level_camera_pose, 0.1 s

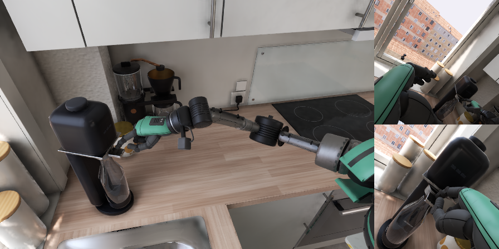R -143 449 448, -39 92 5, -91 -39 11, 0, tips 33 78 94, 29 110 121, 5 41 64, -10 38 59, -22 37 54. L 149 254 49, -37 20 91, 93 12 36, 96, tips 15 12 123, 21 -106 124, 4 -106 125, -13 -107 122, -28 -104 102. Camera 723, -1 62 79, 100 1 0
R464612362461592505409461511000t500500500i500500500m500500500r500500500l500500500 L537564262463520591593512536096t500500500i500500500m500500500r500500500l500500500

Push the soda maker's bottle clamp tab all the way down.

R463616363461592505409461511000i500500499l501500500
